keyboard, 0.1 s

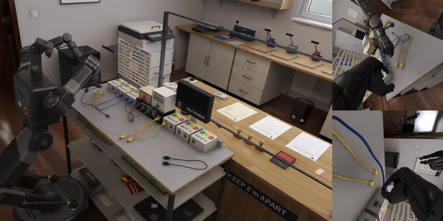R -439 985 2047, 49 65 58, -80 7 59, 4, tips 18 32 124, 19 57 126, 6 45 63, -10 43 56, -22 41 51. L -597 868 2174, 26 94 23, -67 0 74, 20, tips 15 -22 124, 15 -71 126, 7 -43 74, -10 -40 66, -21 -39 59. Base. Camera 1941, 4 49 87, 100 -9 0

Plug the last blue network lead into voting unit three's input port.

R> d2 f3 w1 x4
